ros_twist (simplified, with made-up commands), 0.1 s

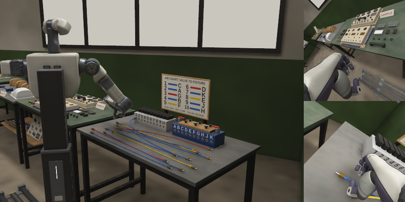R 504 -402 47, 9 5 -99, 48 -88 0, 16, tips 17 25 106, 17 69 107, 7 43 74, -10 40 66, -21 39 59. L 501 253 317, 0 0 -100, -100 0 0, 15, tips 17 -25 106, 17 -68 107, 6 -44 74, -10 -40 66, -21 -39 60. Base. Camera -1789 -329 728, 96 -15 -22, -15 -99 0

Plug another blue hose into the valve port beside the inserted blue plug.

right_twist: {linear: {x: 0.038, y: 0.022, z: -0.114}, angular: {x: 0.00, y: 0.01, z: 0.05}}
right_gripper: {position: 0.016}
right_thumb: {thumb_x: 0.000, thumb_y: 0.000, thumb_z: 0.000}
right_index: {index_x: 0.000, index_y: 0.000, index_z: 0.000}
right_middle: {middle_x: 0.000, middle_y: 0.000, middle_z: 0.000}
right_ring: {ring_x: 0.000, ring_y: 0.000, ring_z: 0.000}
right_little: {little_x: 0.000, little_y: 0.000, little_z: 0.000}
left_twist: {linear: {x: 0.000, y: 0.000, z: 0.000}, angular: {x: 0.00, y: 0.00, z: 0.00}}
left_gripper: {position: 0.016}
left_thumb: {thumb_x: 0.000, thumb_y: 0.000, thumb_z: 0.000}
left_index: {index_x: 0.000, index_y: 0.000, index_z: 0.000}
left_middle: {middle_x: 0.000, middle_y: 0.000, middle_z: 0.000}
left_ring: {ring_x: 0.000, ring_y: 0.000, ring_z: 0.000}
left_little: {little_x: 0.000, little_y: 0.000, little_z: 0.000}
cmd_vel: {linear: {x: 0.000, y: 0.000}, angular: {z: 0.00}}
